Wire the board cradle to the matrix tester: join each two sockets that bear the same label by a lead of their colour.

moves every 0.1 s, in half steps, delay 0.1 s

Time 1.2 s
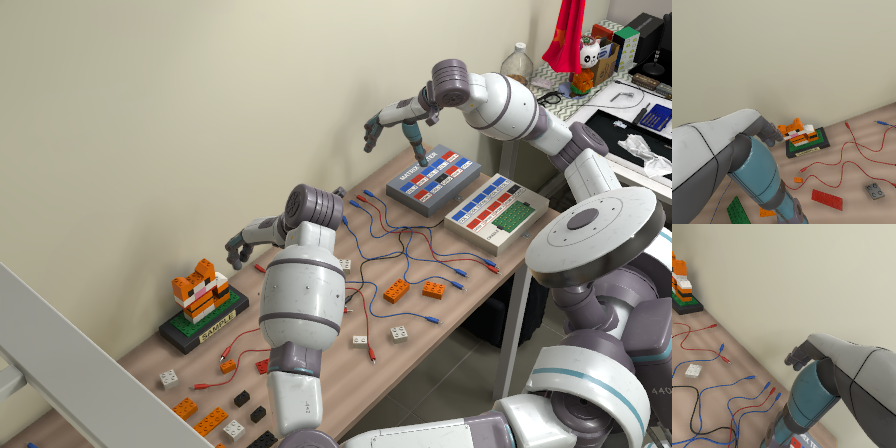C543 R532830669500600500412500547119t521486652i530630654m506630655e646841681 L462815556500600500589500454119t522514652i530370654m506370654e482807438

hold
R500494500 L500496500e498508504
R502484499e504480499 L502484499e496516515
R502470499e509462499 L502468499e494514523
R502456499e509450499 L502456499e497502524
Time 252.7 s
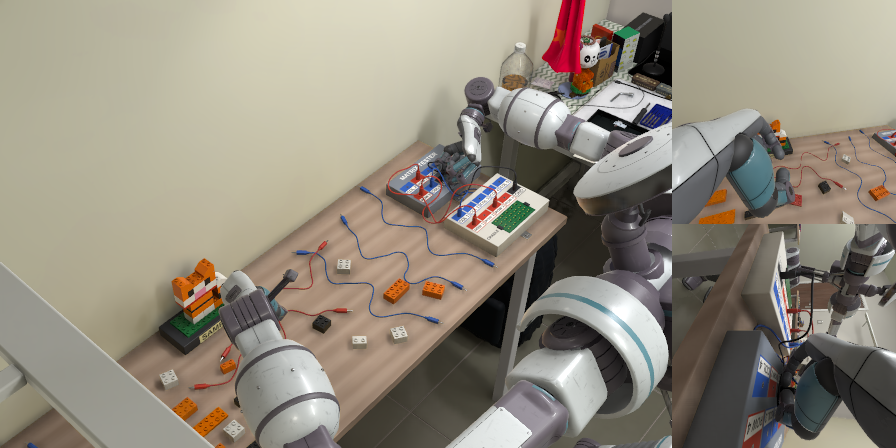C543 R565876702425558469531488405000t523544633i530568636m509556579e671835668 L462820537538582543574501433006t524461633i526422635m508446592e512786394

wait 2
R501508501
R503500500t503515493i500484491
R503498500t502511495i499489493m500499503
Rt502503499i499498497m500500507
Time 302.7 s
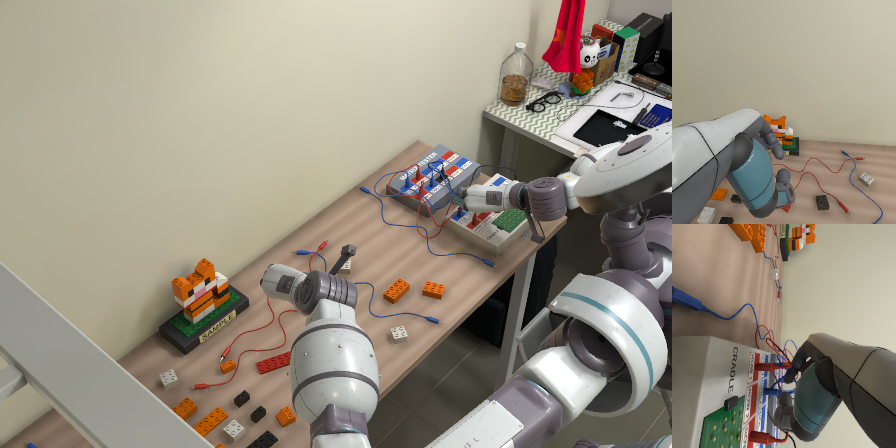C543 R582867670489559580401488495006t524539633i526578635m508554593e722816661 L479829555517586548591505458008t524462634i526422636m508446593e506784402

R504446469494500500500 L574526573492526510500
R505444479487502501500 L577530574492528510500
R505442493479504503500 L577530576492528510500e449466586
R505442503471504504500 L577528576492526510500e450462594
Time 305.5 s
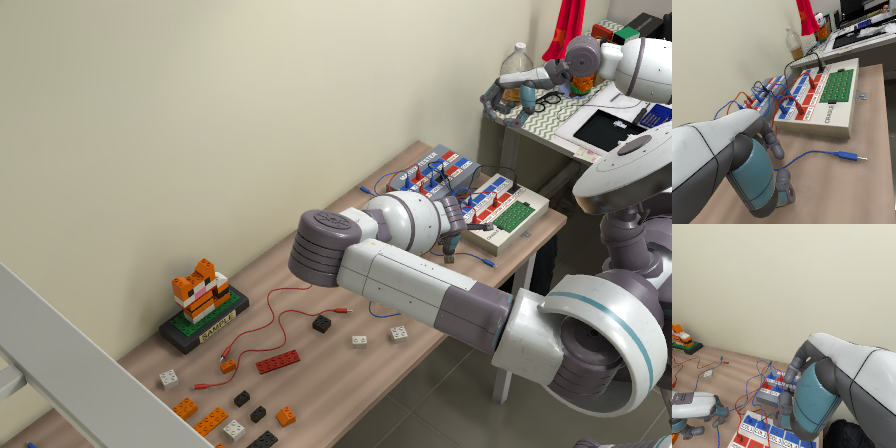C543 R596821687462583459425498566006t524539633i526578635m508554593e743786651 L563883634507600500504500400008t524462634i526422636m508446593e490776531

hold
hold
R500500500500500500500
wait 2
L503502503
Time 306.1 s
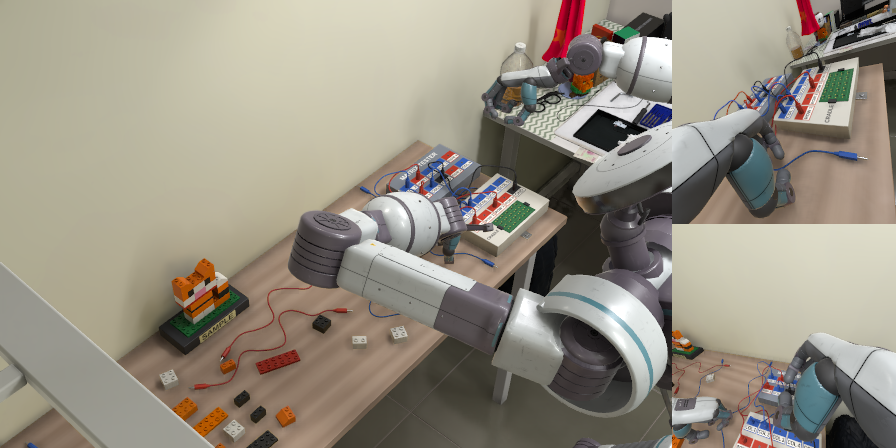C543 R596820687461582458426500567006t524539633i526578635m508554593e743786651 L563883634507600500504500400008t524462634i526422636m508446593e490776531

L505504509
L509510516
L510514520
L508516517
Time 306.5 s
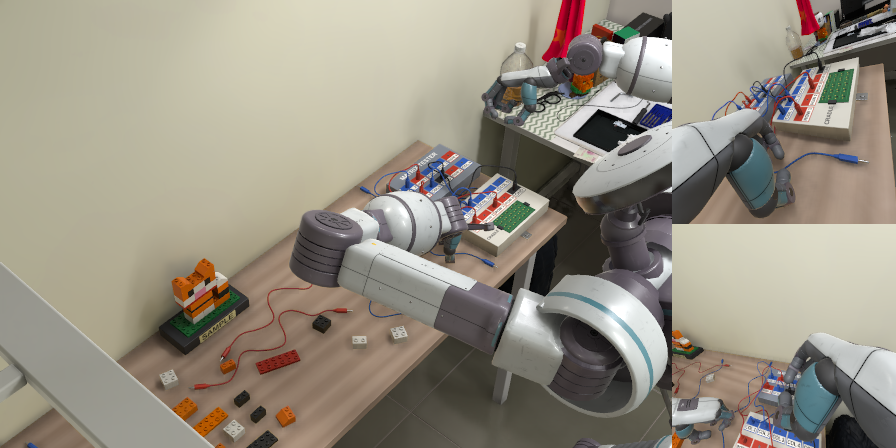C543 R596820687462582458426500567006t524539633i526578635m508554593e743786651 L564884637507600500504500400008t524462634i526422636m508446593e492778534

L504514510
R499500499 L501514504
L500516500
L500512500
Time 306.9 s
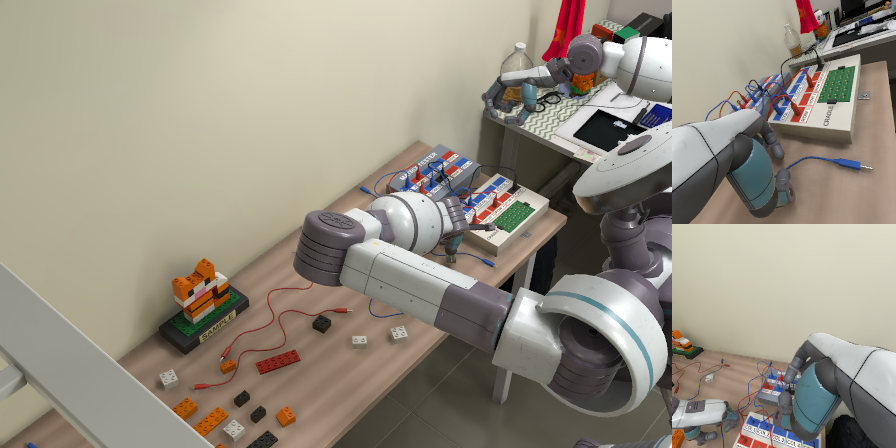C543 R596820687462582458426500567006t524539633i526578635m508554593e743786651 L565887639507600500504500400008t524462634i526422636m508446593e492781536

L500508500
L500502500
hold
hold
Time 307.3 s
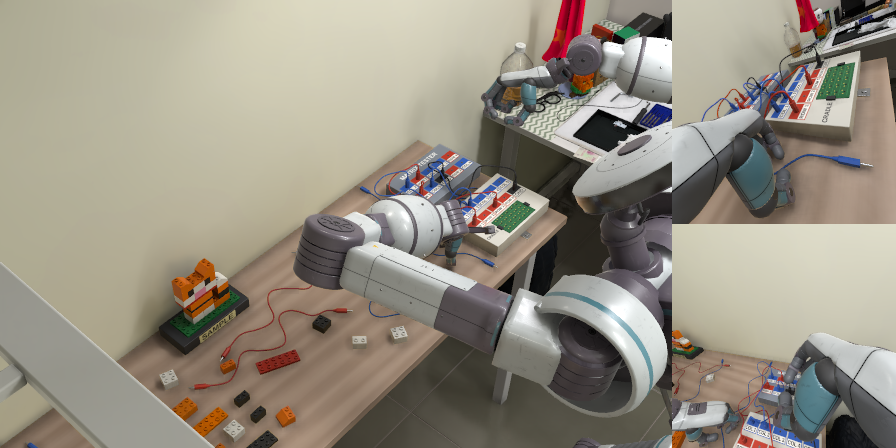C543 R596820687461582458426500567006t524539633i526578635m508554593e743786651 L565889639507600500504500400008t524462634i526422636m508446593e492782536

L500502500
hold
L500504500
hold
L500502500
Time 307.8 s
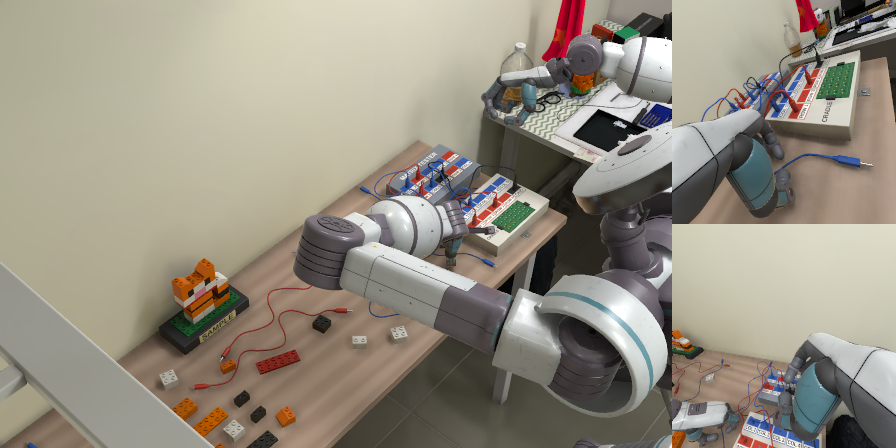C543 R596820687461582458426500567006t524539633i526578635m508554593e743786651 L565890639507600500504500400008t524462634i526422636m508446593e492783536

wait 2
L500502500
L500504500
L500504500
L500504500
Lt500500499
hold
L500504500
hold
Lt500499500i500501500
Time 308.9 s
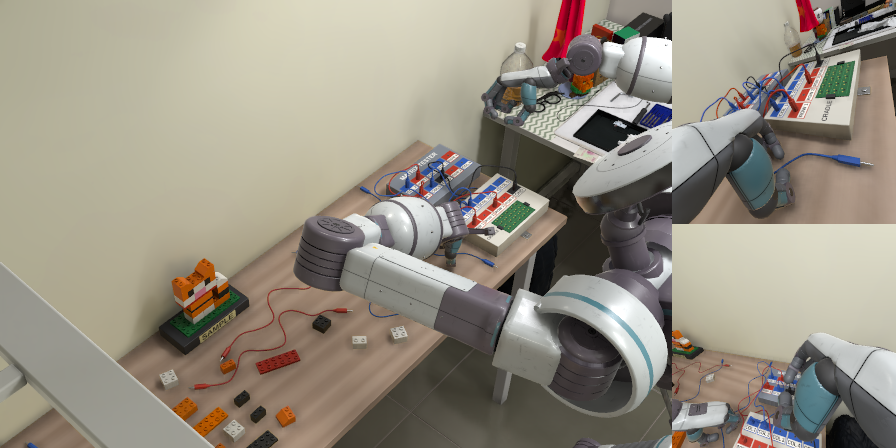C543 R596820687461582458426500567006t524539633i526578635m508554593e743786651 L565890639507600501504500400007t524462633i527422635m508446593e492783536

L500504500t500496500i500504500
L500506500t500496501
Lt500496501i500504501
Li500504501
Lt500497500i500504500
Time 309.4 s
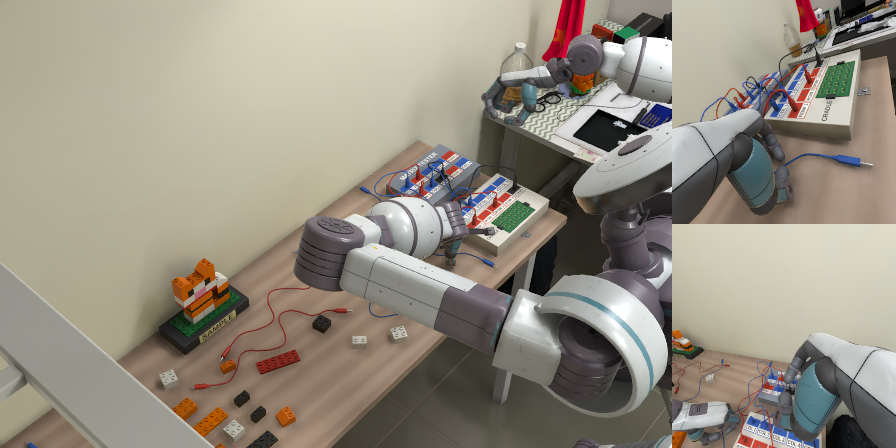C543 R596820687461582458426500567006t524539633i526578635m508554593e743786651 L565890639507600501504501400000t524457633i527427635m508446593e492783536

Lt500497500i500505500
Lt500497500i500504500
Lt500497501i500504501
Lt500497501i500504501
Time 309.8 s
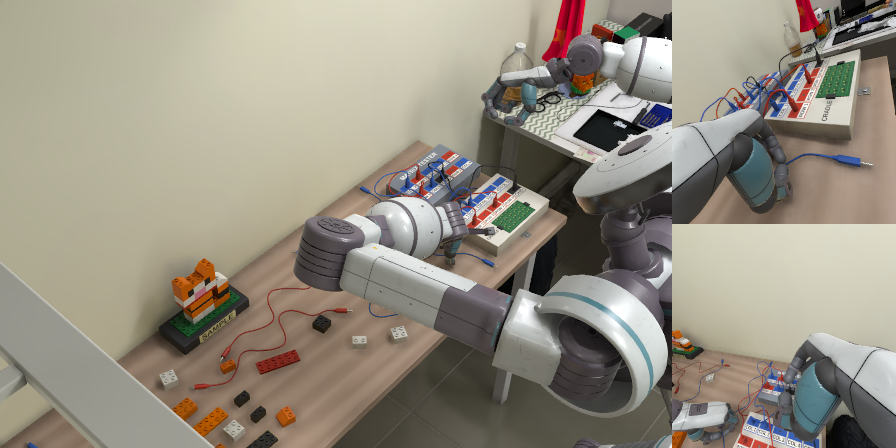C543 R596820687461582458426500567006t524539633i526578635m508554593e743786651 L565890639507600501504500400000t524454633i527432635m508446593e492784536

Lt500496500
Lt500496500i500503500
Lt500496500i501504499
Lt500495500
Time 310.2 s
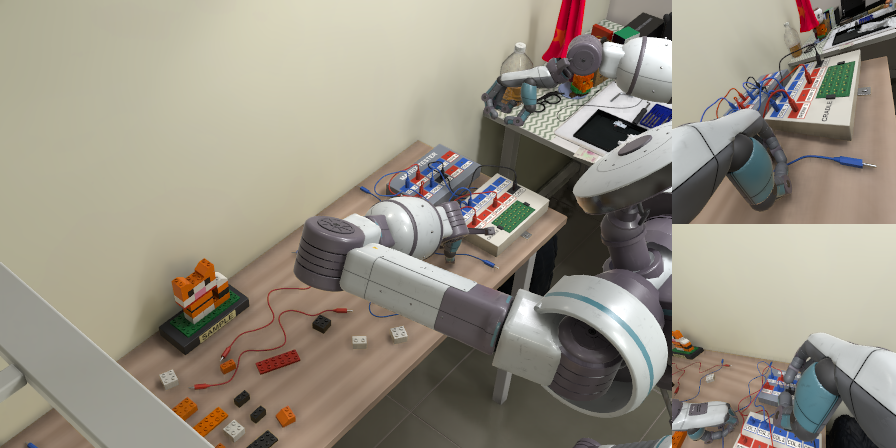C543 R596820687461582458426500567006t524539633i526578635m508554593e743786651 L565890639507600501504501400000t524451634i528434636m508446593e492783536

Lt500499499i500502499m500500499
Lt501496498i501504498m500500497
Lt501494496i501507496m500501496
Lt501494497m500500496
Lm500500496
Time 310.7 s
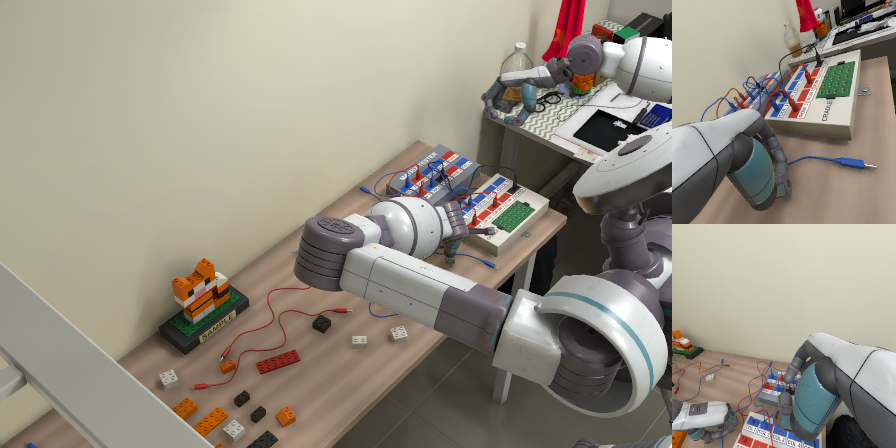C543 R596820687461582458426500567006t524539633i526578635m508554593e743786651 L565890639507600501504500400000t524451633i528435635m508446589e492783536

Li501506497m500500496
Lm500500496
Lm500500496
Lm500500496
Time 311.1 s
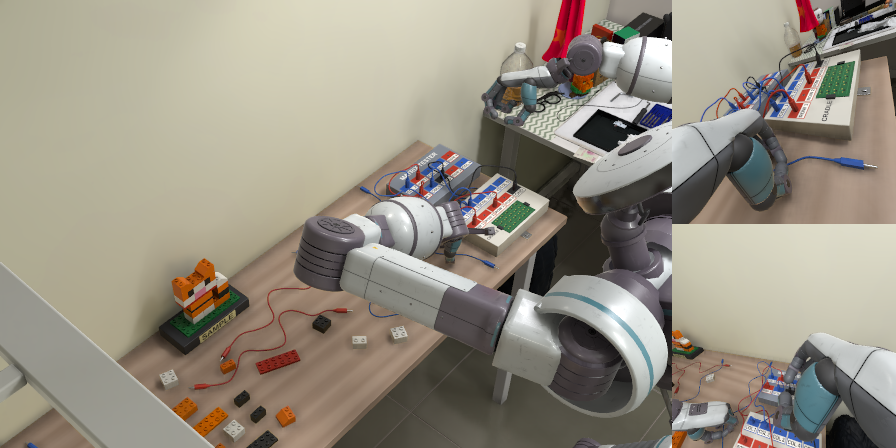C543 R596820687461582458426500567006t524539633i526578635m508554593e743786651 L565890639507600501504500400000t524451633i528435635m508446584e492783536

L499506499t501493497i501507497m500500496
L496504498i501507496
L493500498t501492496m500499498e500488500
L487492498m500498498e497484494
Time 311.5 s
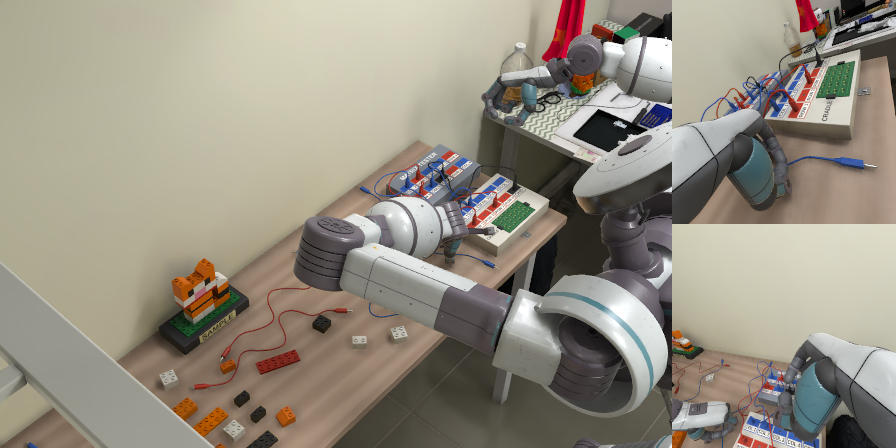C543 R596820687461582458426500567006t524539633i526578635m508554593e743786651 L564890639507600501504500400000t524451634i528435636m508445580e492782536

L482484498e495482488
L476478500e492476483
L473482497499498499500e492476483
L465484497499496499500e491478478
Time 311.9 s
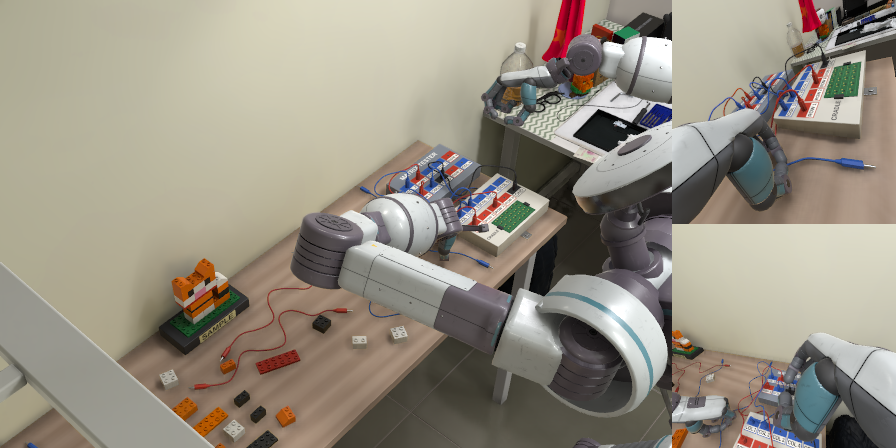C543 R596820687461582458426500567006t524539633i526578635m508554593e743786651 L559886638507600500505500400000t524451634i528435636m508444578e491778533

L455488498500494500500e490482477
L442490498500492500500
L438498494500490500500
L432496496500488500500
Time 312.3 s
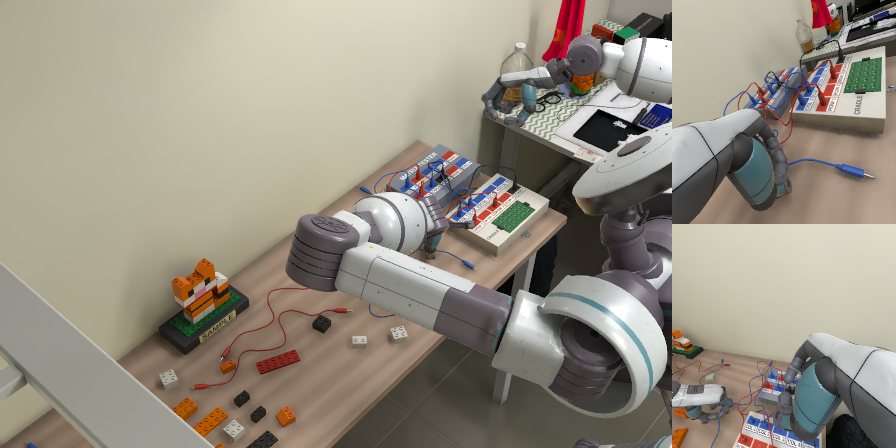C543 R596820687461582458426500567006t524539633i526578635m508554593e743786651 L548884638507600501510500401000t524451634i528435636m508444578e488776527

L437502495500488500500
L442506495500486500500e491504478
L452508497500484500500e494502484
L462510497500484503500e494514487
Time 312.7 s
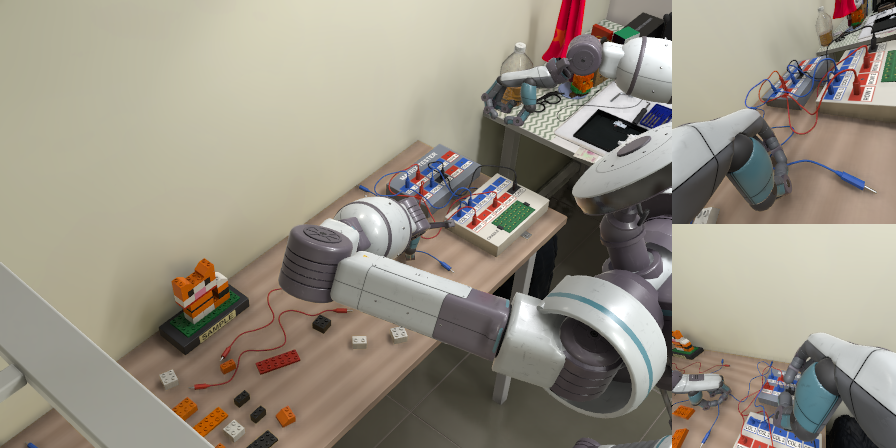C543 R596820687461582458426500567006t524539633i526578635m508554593e743786651 L536885637508600501520500402000t524451634i528435636m508444578e486776522

L470512497500484503500e495518491
L482512498500486500500
L489506499500492500500
L494504500500496500500
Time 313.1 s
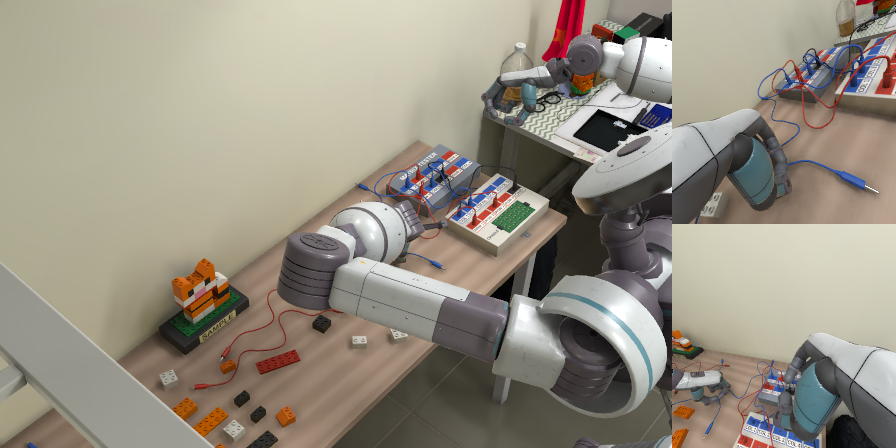C543 R596820687461582458426500567006t524539633i526578635m508554593e743786651 L531887636507600502529500404000t524451634i528435636m508444578e485779520

hold
hold
hold
Lt501494497i501505497m500501501
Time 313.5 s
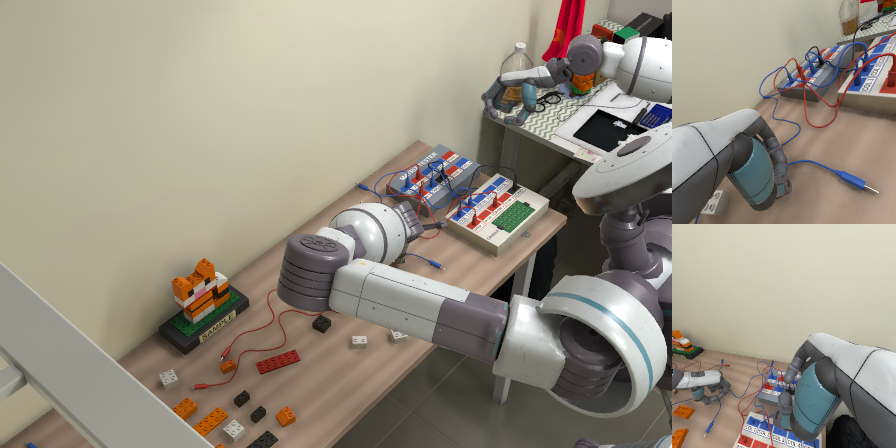C543 R596820687461582458426500567006t524539633i526578635m508554593e743786651 L531887636507600502530500405000t524451634i528435636m508444578e485780520

Lt500501498i500498498m500501506
Lt500510500i499489500m500502510
Lt500513501i498486500m500501507
Lt500510501m500500503
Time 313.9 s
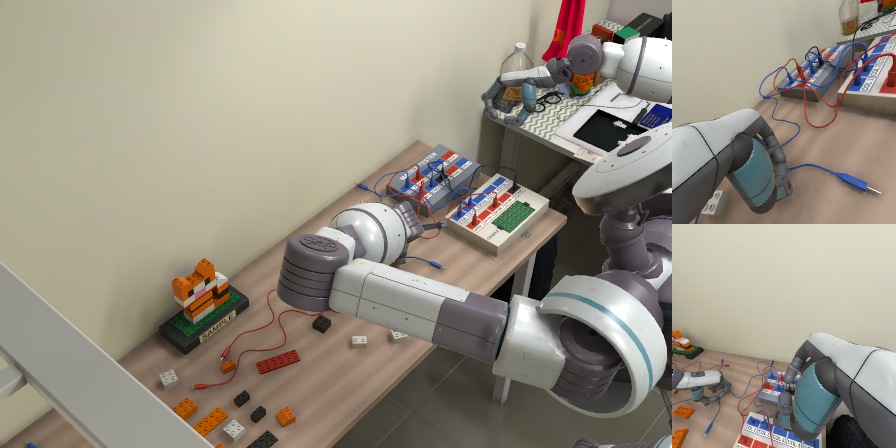C543 R596820687461582458426500567006t524539633i526578635m508554593e743786651 L531887636507600502530500405003t524459633i527425635m508446587e485780520

Lm500500506
hold
hold
hold
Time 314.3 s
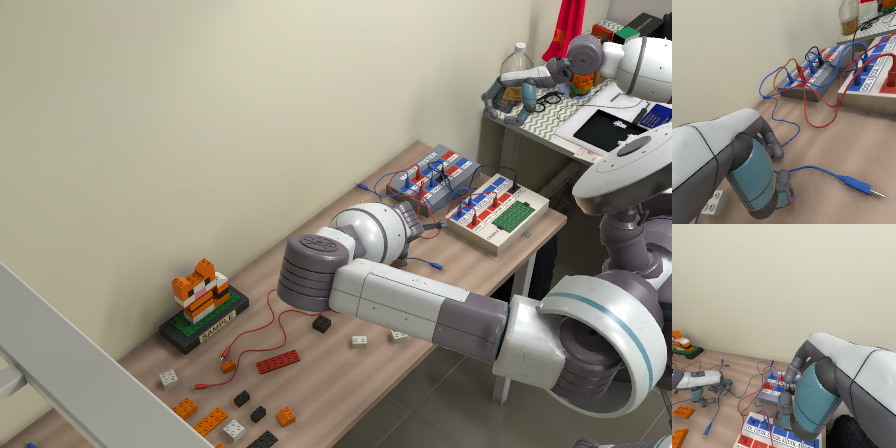C543 R596820687461582458426500567006t524539633i526578635m508554593e743786651 L531887636507600502530500405010t524463634i526420635m508446593e485780520

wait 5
L500494500
L500484500
L500470500
L501460499
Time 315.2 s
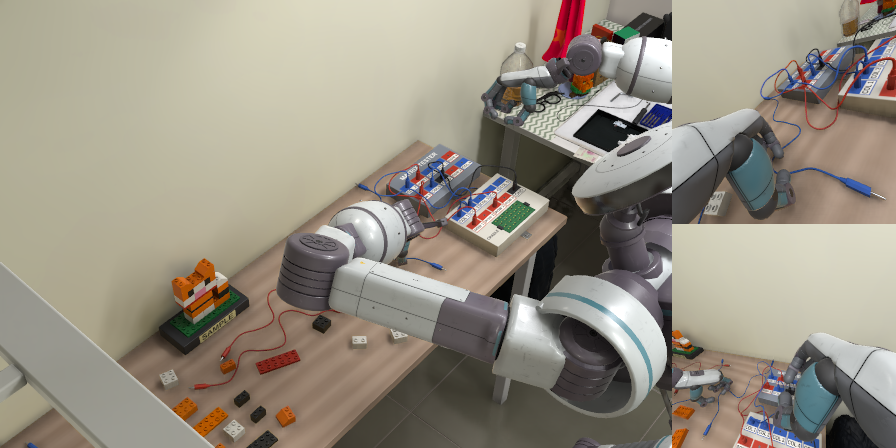C543 R596820687461582458426500567006t524539633i526578635m508554593e743786651 L531884636507600502530500405010t524463634i526420635m508446593e485778519

L501450499e503460495
L500440500e505450493
L499436501e505448493
L500444500e505456490
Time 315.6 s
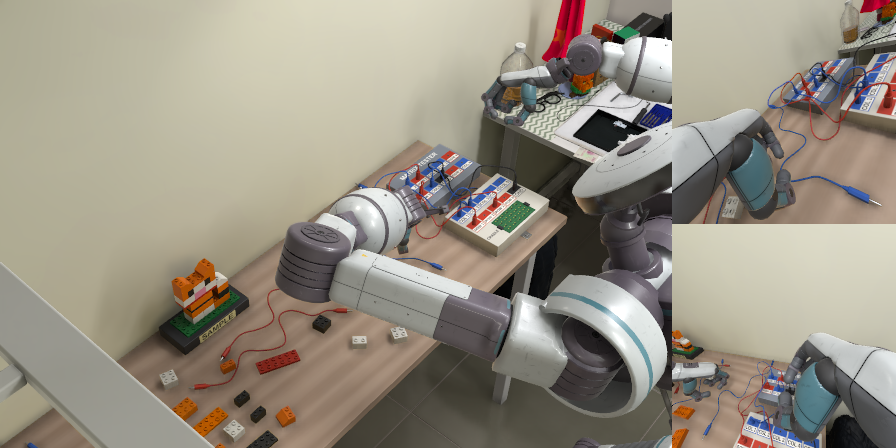C543 R596820687461582458426500567006t524539633i526578635m508554593e743786651 L531872636507600503530500405010t524463634i526420635m508446593e486768517

L501462499
L500482500
hold
hold
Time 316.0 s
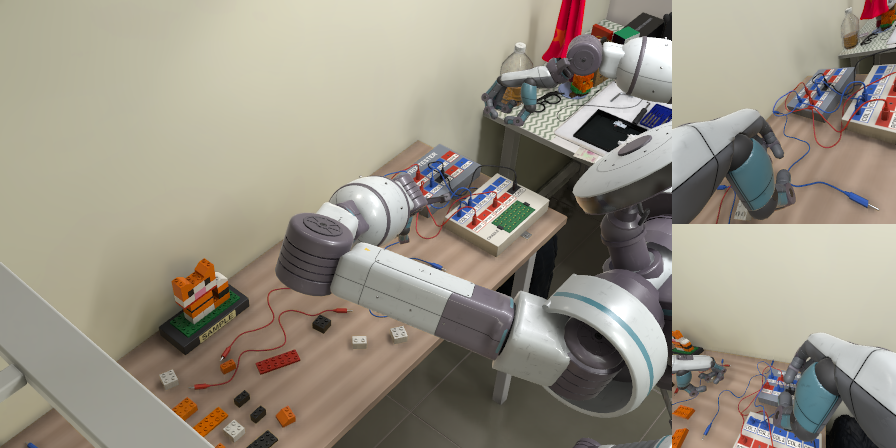C543 R596820687461582458426500567006t524539633i526578635m508554593e743786651 L531867636507600502530500405010t524463634i526420635m508446593e486765516

hold
R496506496499496501500t500497500i500502500 L496490496
R492512488499490501500 L491478487501496499500
R483522478500482500500 L482458474503494495500
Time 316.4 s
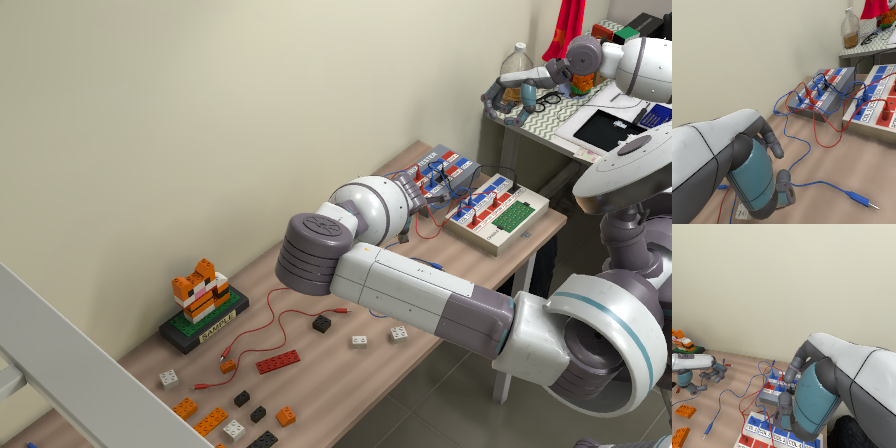C543 R596822686462582456424500564009t524537633i526579635m508554593e743787652 L530865635507600503531500405010t524463634i526420635m508446593e486764514

R475528469499476499500 L474446462505492490500e487474431
R465536458497468500500 L463434450505490490500e486466413
R462542451497462500500 L455434441505488490500e487472402
R458542447497460500500 L451436434506488489500e490478393
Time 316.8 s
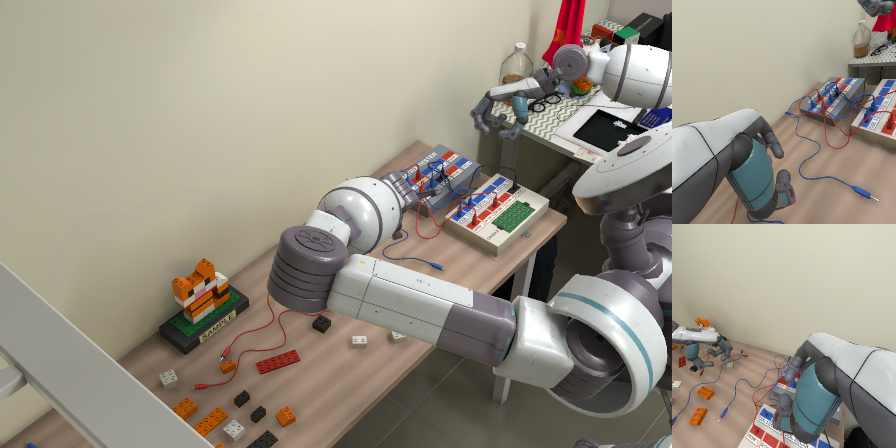C543 R589829677473581448411500546010t524537633i526580635m508554593e735794657 L523852625513599507538502407010t524463634i526420635m508446593e483758497

R456542445497460500500 L449446428506490489500e492484383
R455540444497460500500 L445450423506490489500e497492379
R456540445497460500500 L442456420506488489500e501502378
R458540447497462500500e428544527 L442464418506488489500e508510380
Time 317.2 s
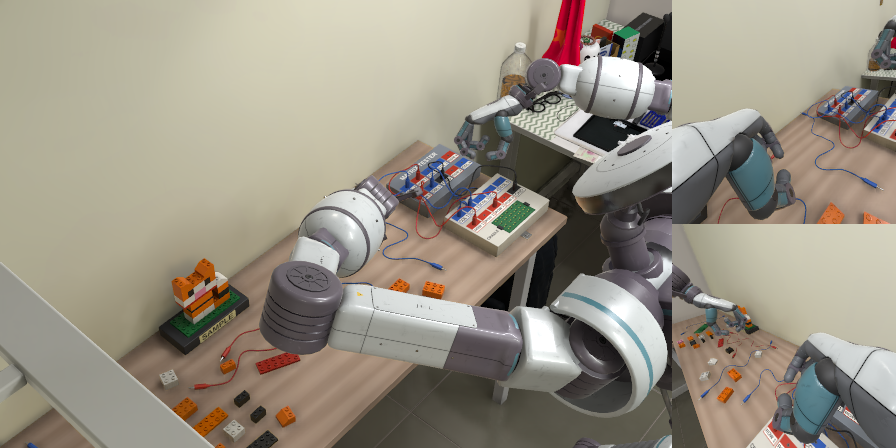C543 R581838665490580441402501519010t524537633i526580635m508554593e721804664 L512841610520597514546504411010t524463634i526420635m508446593e482757472

R459538448497464500500 L442468418506488489500e511516380
R459538448497462500500 L439470417506488489500e516518380
R459542445497462500500 L439472415506488489500e523522385
R459546445497460500500 L442476418505490490500e523544388
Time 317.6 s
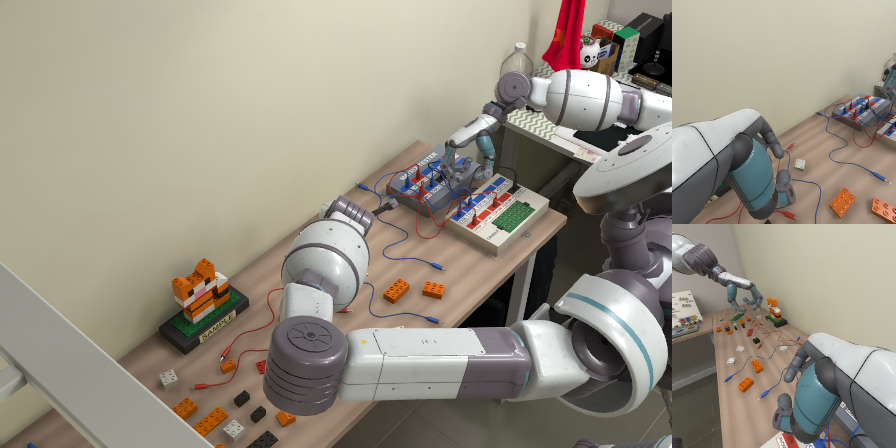C543 R573846654506579439400501491010t524537633i526580635m508554593e705814669 L500835592526594521554504416010t524463634i526420635m508446593e486761446

R459548448499460499500 L443480422505490490500e524558395
R459546451499462499500 L442482420505490490500e531548400
R462548451497464500500 L438482416506488489500e539538403
R466552453497462500500 L439480415506488489500
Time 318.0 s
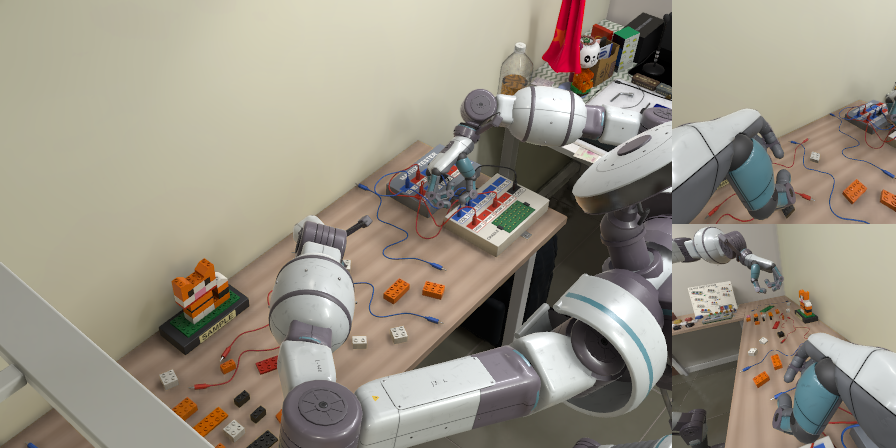C543 R565856643523578442407501464010t524537633i526580635m508554593e687823671 L488830575530591528561504421010t524463634i526420635m508446593e492771424

R468556456497462500500 L441480413506488489500
R468560461499464499500 L439482415506490489500
R472564466499466499500 L438484413506490489500
R480562475499472499500e438526488 L438482413506488489500
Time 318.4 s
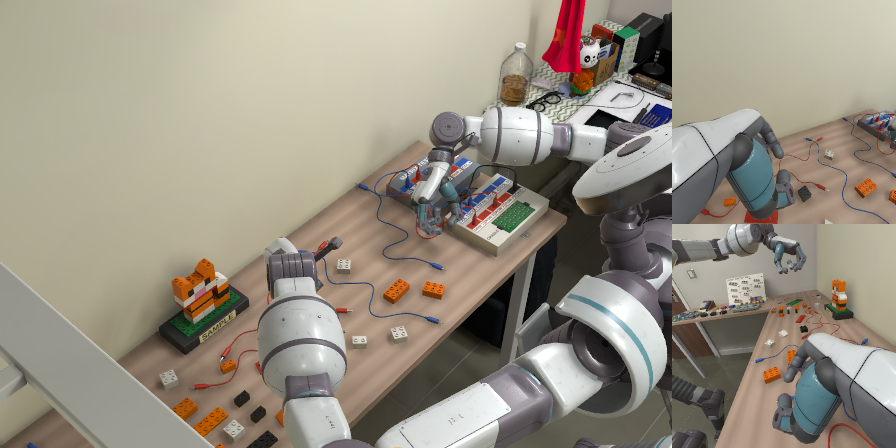C543 R559869635538577448420500441010t524537633i526580635m508554593e669833669 L476826558535587535567503426010t524463634i526420635m508446593e502781407

R488560484500482500500 L441480416506488489500
R496550493500492500500 L447480424505490490500
R500544497500496500500 L454482434503492492500
R500530500 L467484454503494495500
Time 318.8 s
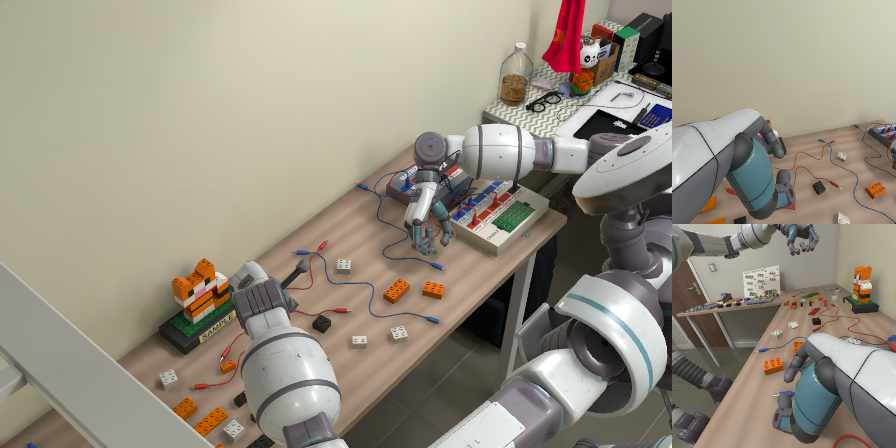C543 R558880633543576451425500434010t524537633i526580635m508554593e663837667 L464822541538583541573501431010t524463634i526420635m508446593e510787397

R499518501 L479490471502496496500
L491496487
hold
hold
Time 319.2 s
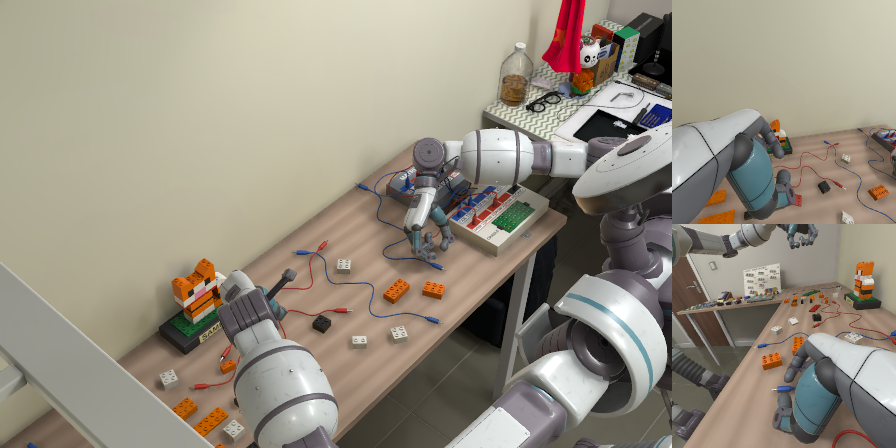C543 R558882633543576452425500433010t524537633i526580635m508554593e663838666 L462821537539582543574500433010t524463634i526420635m508446593e512788395

R499504496
R496510490 L500500500
R495516483500502500500
R495518480
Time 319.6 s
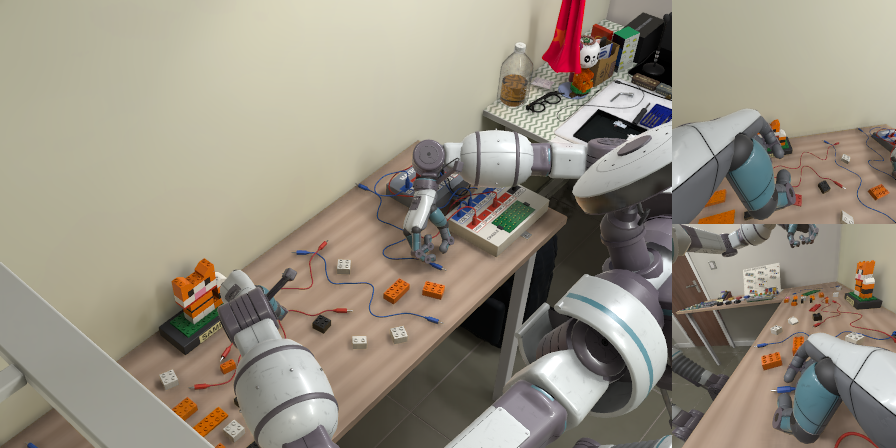C543 R557884631543576452425500434010t524537633i526580635m508554593e662839666 L462821537539582542574500433010t524463634i526420635m508446593e512788395

R497518481
R498516489
R497516494
R499516499
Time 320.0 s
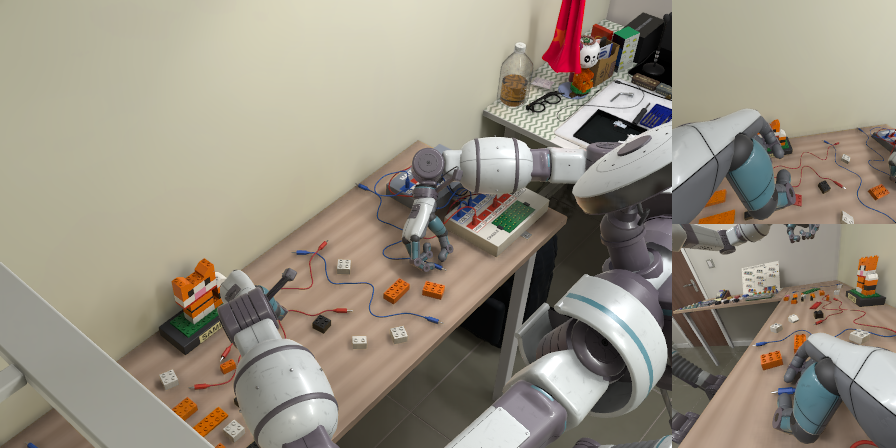C543 R557888628542576451425500434010t524537633i526580635m508554593e662841665 L462821537539582542574500433010t524463634i526420635m508446593e512788395

R500514500e500498500
R501508501
R500506500
R500506500t499499501
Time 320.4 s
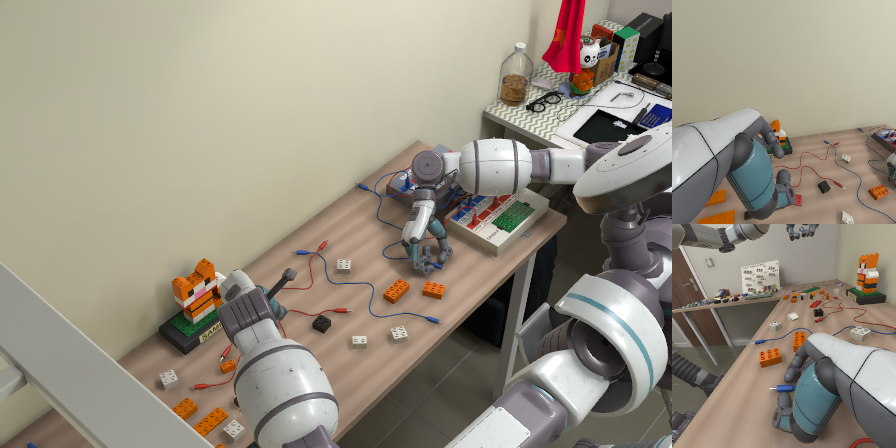C543 R557889629542577452425500434010t525537632i526580635m508554593e662841665 L462820537539582542574500433010t524463634i526420635m508446593e512788395

hold
hold
Rt498499501i499501500
R501506499t498503501i500497500
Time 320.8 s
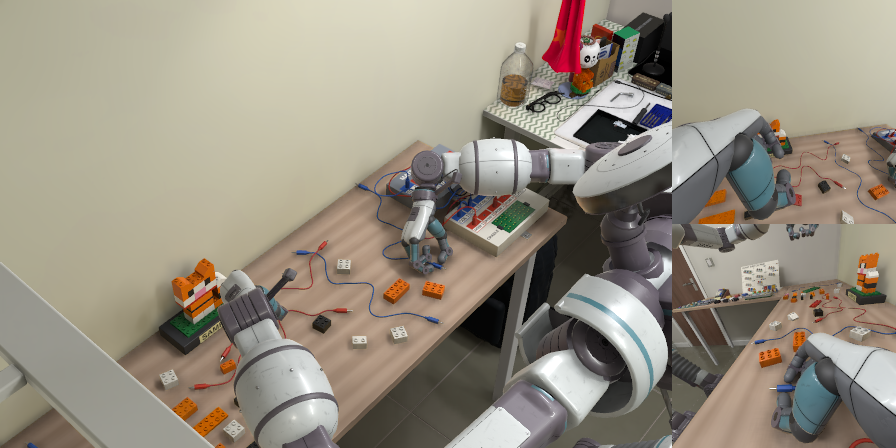C543 R557889629542577452425500434010t525537633i526580635m508554593e662841665 L462821537539582543574500433010t524463634i526420635m508446593e512788395

R500508497500502500500t499504500i501495500
hold
R500508497499502501500i500495500
Rt498502501i500496501
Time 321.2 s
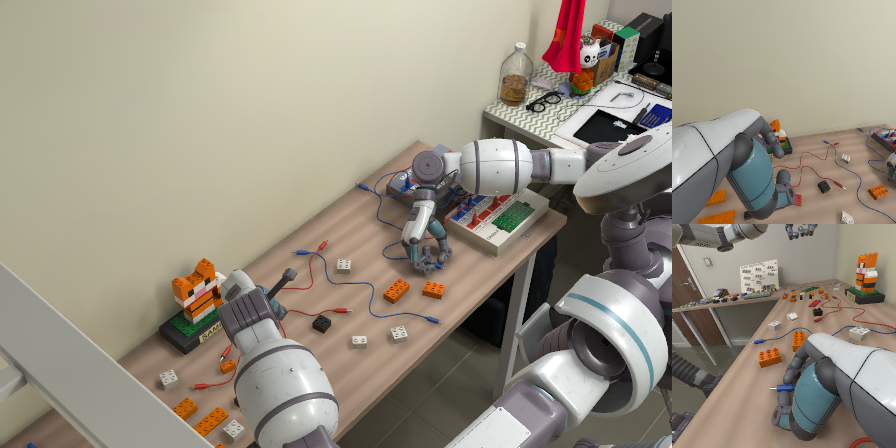C543 R557889629542577451424500435004t526540632i527574635m508554593e662841665 L462820537539582543574500433010t524463634i526420635m508446593e512788395

Rt498502501i500496501
Rt498503500i500495500
R501508499t498504500i500494500
Rt498500500i500499499
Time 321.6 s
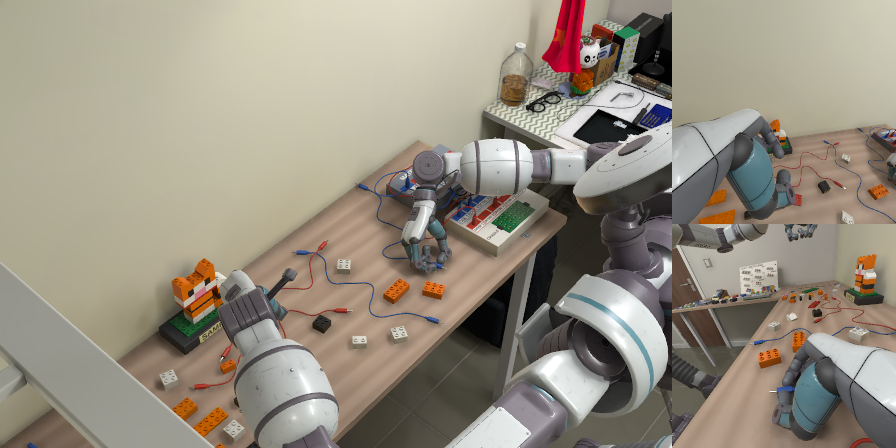C543 R556889628541577451424499435001t526541633i527570636m508554593e662841665 L462820537539582543574500433010t524463634i526420635m508446593e512788395

Rt499503499i501497498m500500499
Rt499505498i501495497m500500496
Rt499506498i501494497
Rm500500496
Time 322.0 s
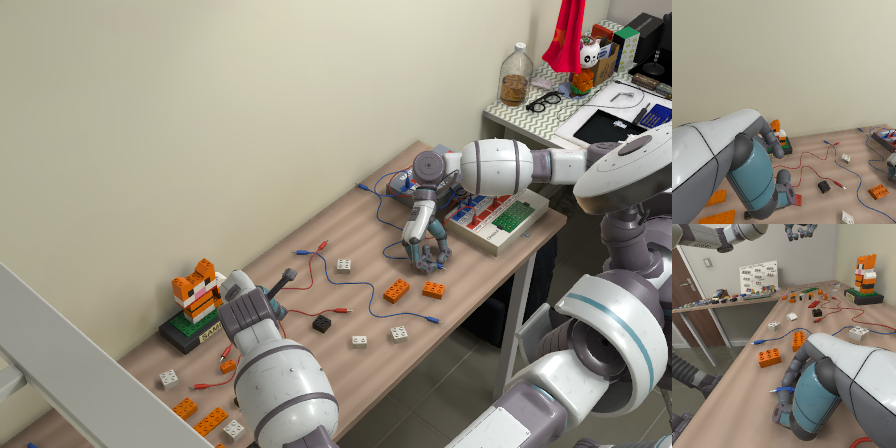C543 R557889629541577451424500435000t526542632i528568635m508554589e662841665 L462820537539582543574500433010t524463634i526420635m508446593e512788395

Rm500500496
Rm500500496
Rm500500496
hold
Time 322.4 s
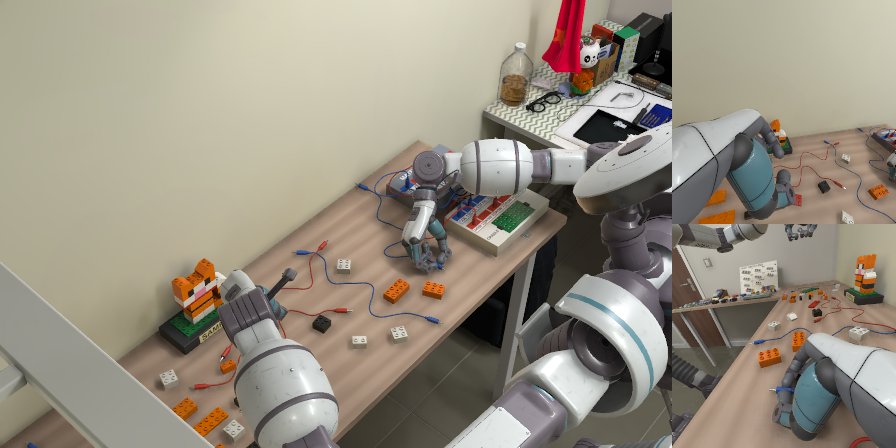C543 R557889629541577451424500435000t526542632i528568634m508554584e662841665 L462820537539582543574500433010t524463634i526420635m508446593e512788395

Rm500500496
hold
Rm500501497
hold
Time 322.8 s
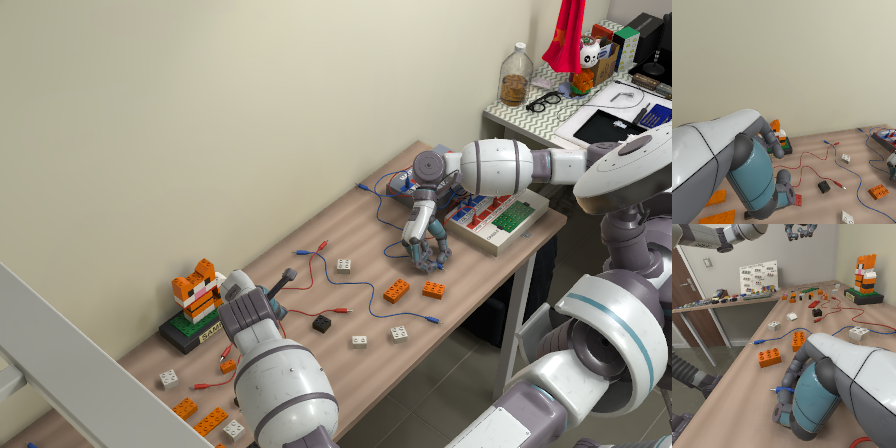C543 R557889629541577451424500435000t526542632i528568635m508555580e662841665 L462820537539582543574500433010t524463634i526420635m508446593e512788395

R500504497t499508497i501493497
R500500497t499509497m500501499
R501492499i501492497
R501484499t500510496i502492496
R500476500t500506498i501494497
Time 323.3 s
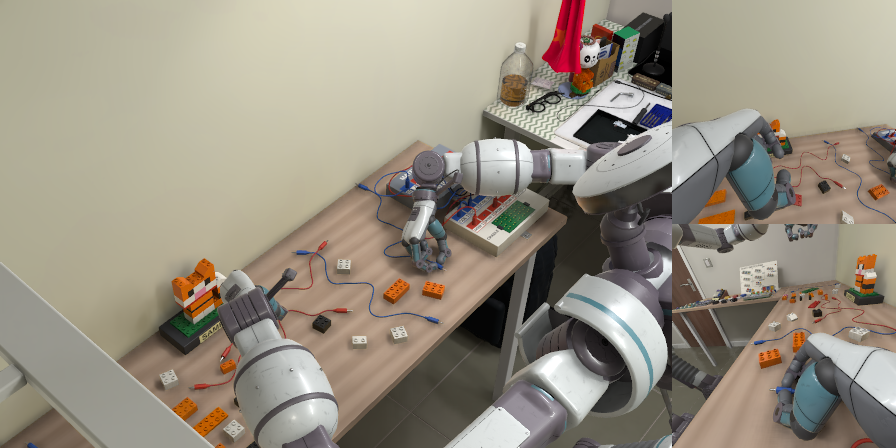C543 R557888628541577451424500435000t525543633i527568636m508556579e663840665 L462821538539582542574500433010t524463634i526420635m508446593e512788395

R500468500t500504499i501496498
R500466500t500504498
R500470500
R500480500
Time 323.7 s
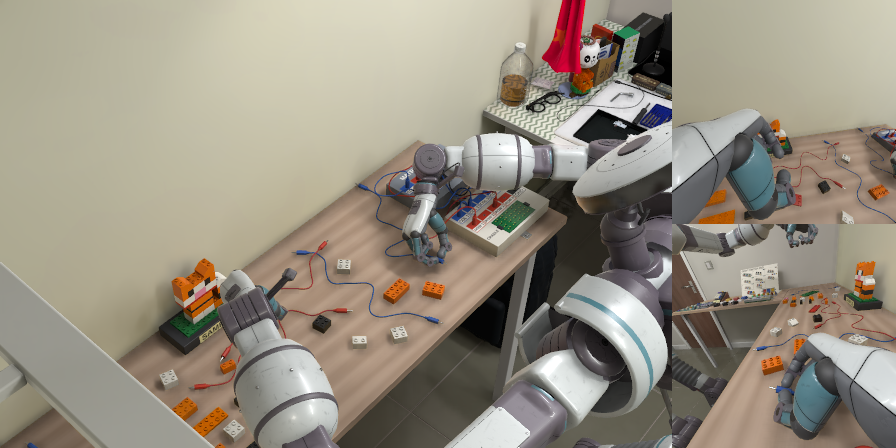C543 R557882628541577451424499435000t525543633i528568636m508556579e663838666 L462820537539582543574500433010t524463634i526420635m508446593e512788395

hold
hold
hold
hold
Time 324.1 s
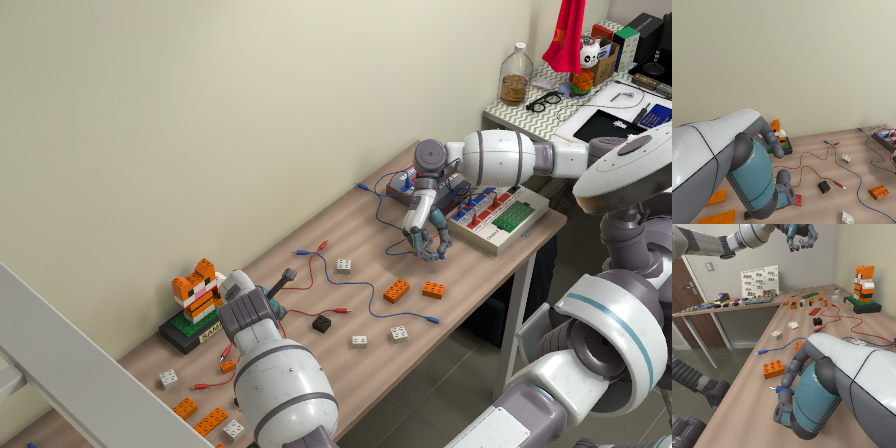C543 R557880628541577451424499435000t525543633i528568636m508556579e663838666 L462821538539582542574500433010t524463634i526420635m508446593e512788395

R497490494501500501500
R494476487503498506500
R490454477505496512500e500482508
R486436464508494517500e499476511
R483418457509492522500e497474511
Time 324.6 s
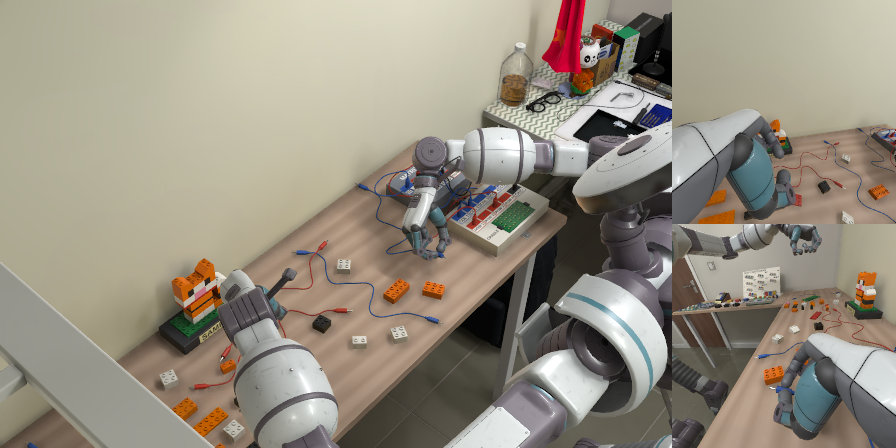C543 R555874625538580454425497434000t525543633i528568636m508556579e663835668 L462821538539582542574500433010t524463634i526420635m508446593e512788395

R481408452509490525500e492476510
R481402455510492526500e490474509
R484402458510492526500e487472509
R484402461510492526500t501505498i501495497e484470509
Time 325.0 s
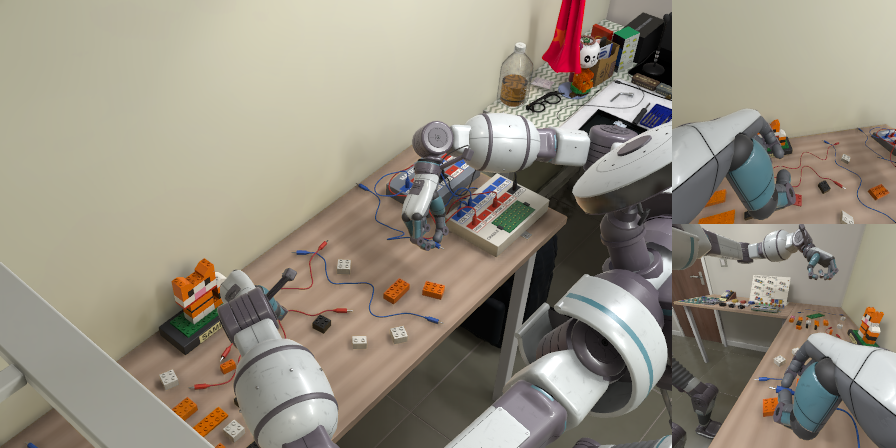C543 R550855616525589463431489429000t525543633i528568636m508556579e661829670 L462821537539582542574500433010t524463634i526420635m508446593e512788395

R486402464509490525500t501504498e481470509
R489404467509490525500e481470509
R490406471507492523500e481470509
R491404475509492525500t500504499e483468508
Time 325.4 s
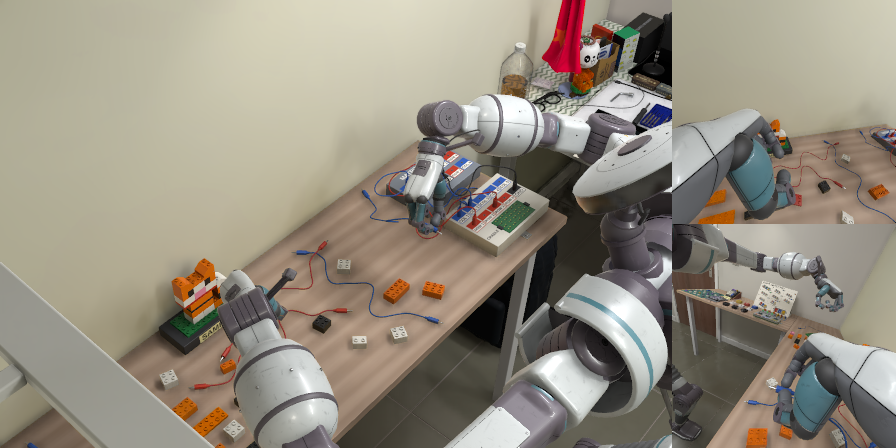C543 R547834608510595471439483423000t526543633i528568636m508556579e657822672 L462821537539582542574500433010t524463634i526420635m508446593e512788395

R495402483510490526500e483464508
R500410497510490526500e494466508
R508424517510490526500
R519446545510490529500
